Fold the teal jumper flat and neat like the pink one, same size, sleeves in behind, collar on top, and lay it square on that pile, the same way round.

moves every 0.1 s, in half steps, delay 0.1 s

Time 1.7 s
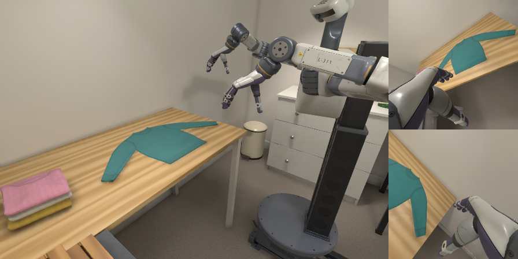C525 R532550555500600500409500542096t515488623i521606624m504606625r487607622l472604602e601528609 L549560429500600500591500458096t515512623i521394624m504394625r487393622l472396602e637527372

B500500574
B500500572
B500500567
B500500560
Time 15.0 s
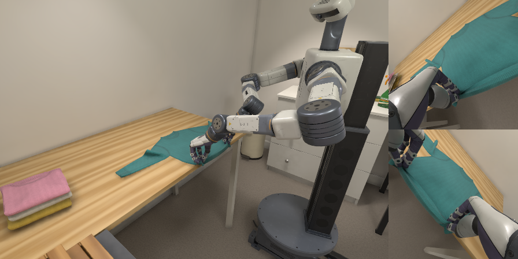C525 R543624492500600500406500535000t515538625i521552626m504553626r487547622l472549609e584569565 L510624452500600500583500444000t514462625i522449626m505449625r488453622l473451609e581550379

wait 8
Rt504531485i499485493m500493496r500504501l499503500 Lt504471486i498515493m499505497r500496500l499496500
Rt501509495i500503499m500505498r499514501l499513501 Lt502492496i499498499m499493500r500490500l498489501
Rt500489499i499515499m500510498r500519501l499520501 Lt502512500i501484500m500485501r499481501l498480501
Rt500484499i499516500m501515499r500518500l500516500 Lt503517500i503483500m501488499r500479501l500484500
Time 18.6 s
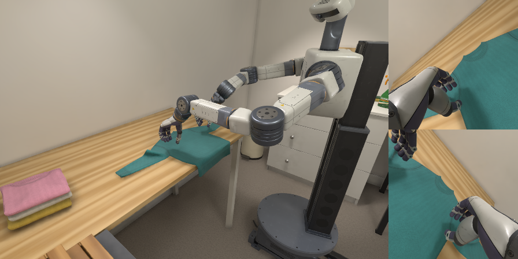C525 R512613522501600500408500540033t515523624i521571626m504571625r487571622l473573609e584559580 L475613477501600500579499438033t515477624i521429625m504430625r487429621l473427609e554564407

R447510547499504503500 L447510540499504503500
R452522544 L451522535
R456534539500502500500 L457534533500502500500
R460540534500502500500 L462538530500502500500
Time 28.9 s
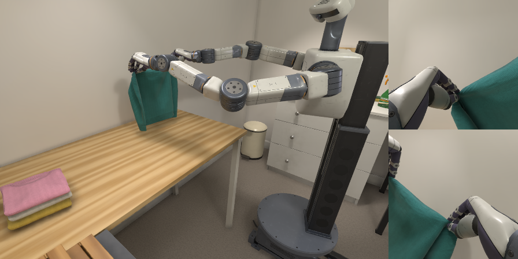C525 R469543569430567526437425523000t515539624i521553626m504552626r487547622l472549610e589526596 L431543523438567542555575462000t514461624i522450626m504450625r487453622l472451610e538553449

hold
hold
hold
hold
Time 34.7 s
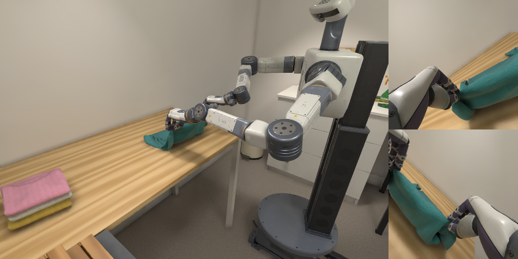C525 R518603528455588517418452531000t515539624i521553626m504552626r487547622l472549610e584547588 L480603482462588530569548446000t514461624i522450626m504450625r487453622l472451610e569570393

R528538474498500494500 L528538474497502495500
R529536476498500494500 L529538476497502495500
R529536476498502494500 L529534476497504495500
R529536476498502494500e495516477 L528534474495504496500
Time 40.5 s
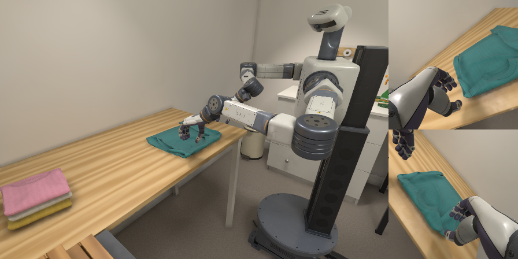C525 R539606510486599504406485530033t515523624i521570626m504571625r488571621l472573609e582557583 L500606461488599508582515444032t515477624i521429625m504430625r488429622l472427609e579563380

R500532500e500538500 L500530500e498542501
R500516500e500522500 L500516500
hold
hold
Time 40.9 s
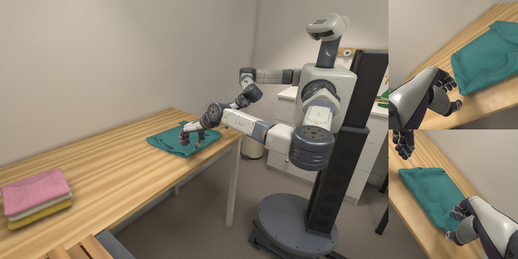C525 R539610510486599504406485530033t515523624i521570626m504571625r488571621l472573609e582562583 L500610461488599508582515444032t515477624i521429625m504430625r488429622l472427609e579568380

hold
hold
R492502496501492497500t500496500i500505500m500505500r500505500l500505500 L494494499499500498500
R483500492501486497500t500484500i500517500m500516500r500517500l500516500 L488486496498498497500
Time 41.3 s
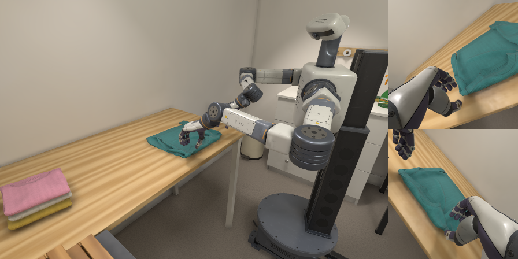C525 R538610510487599504405486527034t515522624i521571626m504572625r488572621l472574609e582562583 L500610460488599508582514444032t515477624i521429625m504430625r488429622l472427609e579568380

R475500490499480496500t500473500i500527500m500526500r500521502l499525496 L481482496498498497500
R470502487499474496500t500476500i500520500m500523500r500523500l500521495 L473480496498498497500
R466504484499470496500t500485499i500513499 L467476498497498495500
R463506484498468494500r500508499 L460476498496496493500
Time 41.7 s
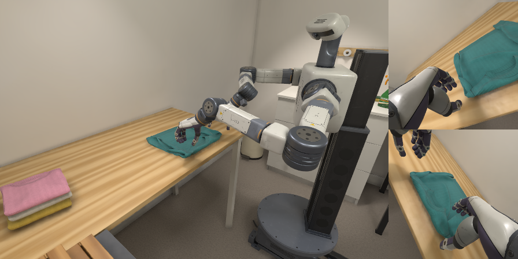C525 R532610506489599502401489509088t515495625i521597626m504599626r488598622l472600605e583561584 L495605459491599506583511445032t515477624i521429625m504430625r488429622l472427609e575572383

R461508485498466494500 L458478502496496493500
R461510485498466494500 L456480503497496495500
R461510485498466494500 L453482505497496495500
R463512484499466496500 L451488506
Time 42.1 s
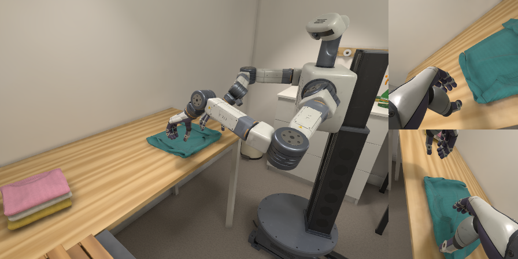C525 R524612503495600500401495484091t515493624i521600625m504600625r488601622l472599605e583561585 L485601460496600503585505448032t515477624i521429625m504430625r488429622l472427609e566576391

R461514485501466497500 L451490509496498498500
R462520487501466497500 L447492511496496498500
R462526487501466497500 L442492517498496497500
R463530488501466497500 L440494518498496497500
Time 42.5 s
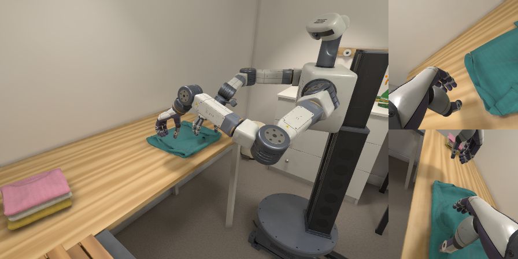C525 R516617500498600499409498459091t515493624i521600625m504600625r488601622l472599605e582563582 L474599462498600501586502449032t515477624i521429625m504430625r488429622l472427609e557578402

R466530489499468498500 L441494520499496498500
R470526491500472500500 L446496519499496498500
R477524494500478500500 L456498517
R482518495500482500500 L467500512497498499500
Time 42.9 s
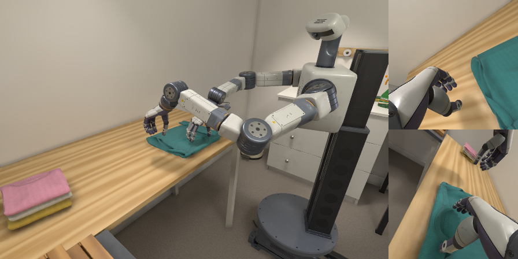C525 R509622498499600499419499441091t515493624i521600625m504600625r488601622l472599605e581568577 L462598466501600501587500451032t515477624i521429625m504430625r488429622l472427609e549577414

R491510497 L483500507
hold
hold
hold
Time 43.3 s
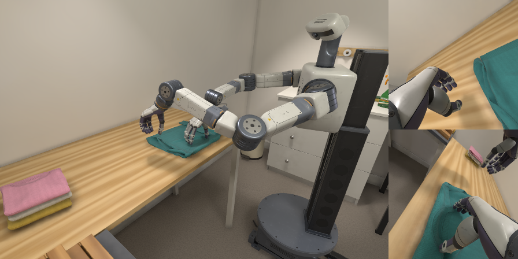C525 R508624497499600499422499438091t515493624i521600625m504600625r488601622l472599605e581569575 L460598467501600500588499452032t515477624i521429625m504430625r488429622l472427609e548576416

hold
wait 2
R500504500
R500510500
R500514500502498499500
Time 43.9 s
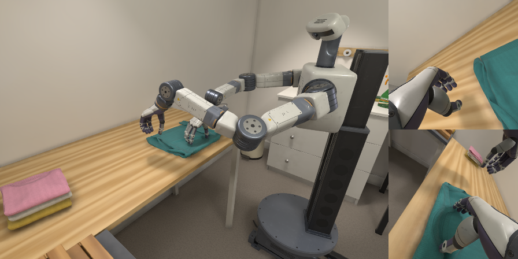C525 R508624497499600499422499438091t515493624i521600625m504600625r488601622l472599605e581569575 L460598467501600500588499452032t515477624i521429625m504430625r488429622l472427609e548576416

R500510500
R500506500500500500500
R500504500
R500504500
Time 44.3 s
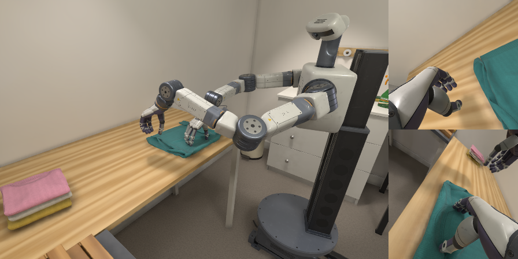C525 R508626497499600499422499437091t515493624i521600625m504600625r488601622l472599605e581570575 L460598467501600500588499452032t515477624i521429625m504430625r488429622l472427609e548576416

hold
R500502500
hold
R500502500
Rt499500501
R500502500
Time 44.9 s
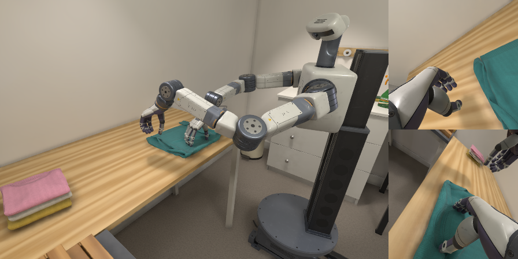C525 R508626497499600499422499438092t515493624i521600625m504600625r488601622l472599605e581570575 L460598467501600500588499452032t515477624i521429625m504430625r488429622l472427609e548576416

hold
hold
hold
R505502497507500507500
R509502492516500513500
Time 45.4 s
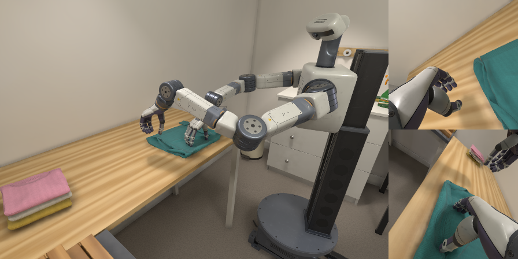C525 R508626497499600500422499438091t515493625i521600625m504600625r488601622l472599605e581569575 L460598467501600500588499452032t515477624i521429625m504430625r488429622l472427609e548576416

R514502488512500511500
R516502485t501500500
R519502485500500500500t502500500 L498500501
R521502481
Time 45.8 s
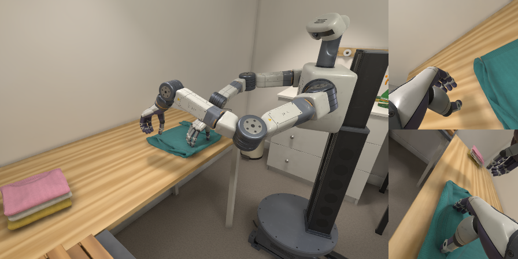C525 R511626495493599507422499438092t513493624i521600625m504600625r488601622l472599605e580568574 L460598467501600500588499452032t515477624i521429625m504430625r488429622l472427609e548576416

R524502479t503500500e501514497
R524500479e502528496
R521502481t504501500
R518502483i500501500
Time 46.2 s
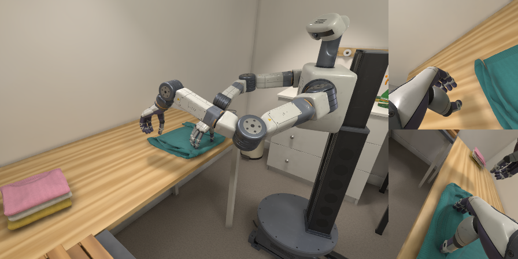C525 R516626491493600507422499438092t514493624i521600625m504600625r488601622l472599605e581571573 L460598467501600500588499452032t515477624i521429625m504430625r488429622l472427609e548576416

R511502491
hold
hold
Ri500499501
L501500502
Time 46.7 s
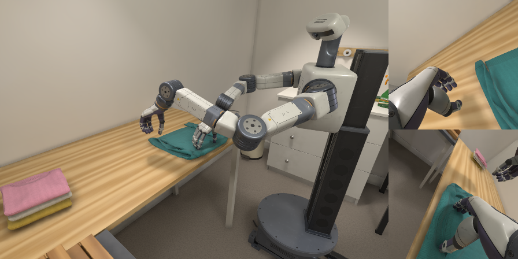C525 R518626489493600507422499438092t515494624i521601625m504600625r488601622l472599605e581571573 L460598467501600500588499452032t515477624i521429625m504430625r488429622l472427609e548576416

Rt502500501 L502500518500504500500
L507502539500508500500
R500502500i501499500 L511506560500514500500
Rt501500500i501503499r500497500l500498501 L515510574500518500500
